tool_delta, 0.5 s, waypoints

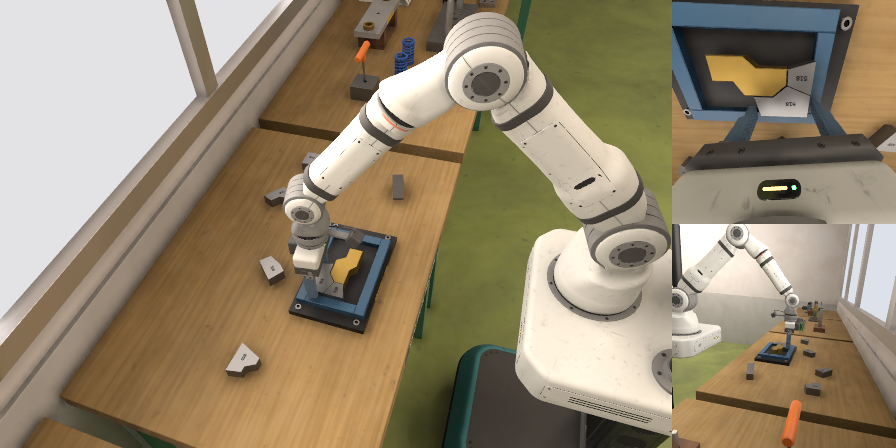R -96 853 621, 0 100 0, -22 0 -98, 78. Camera 1720, -5 75 66, 100 7 0

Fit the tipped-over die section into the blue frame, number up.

R505485479501502497500
